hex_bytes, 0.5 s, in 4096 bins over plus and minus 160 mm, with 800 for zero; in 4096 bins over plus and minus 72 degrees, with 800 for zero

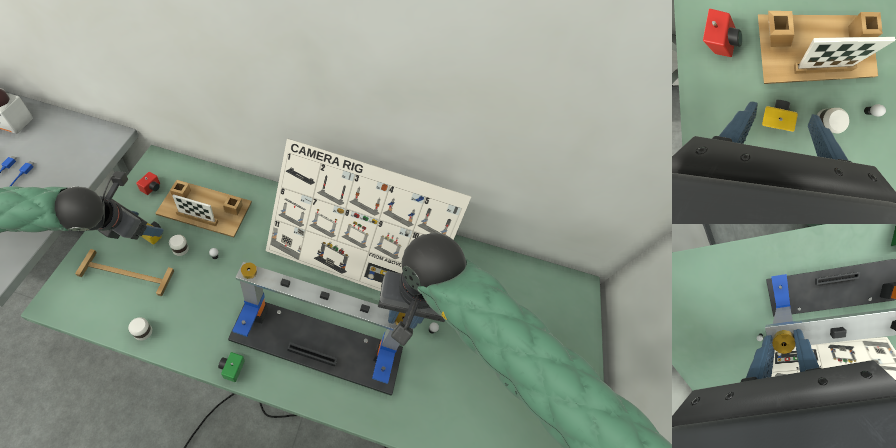R 178 741 291, 0 100 0, -98 0 21, 28. L -396 918 584, 27 87 42, 84 0 -54, 72. Base. Camera 978, 6 83 55, 100 -8 0

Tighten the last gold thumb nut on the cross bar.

80180380080C800E5CD52800800800800800800584800800800
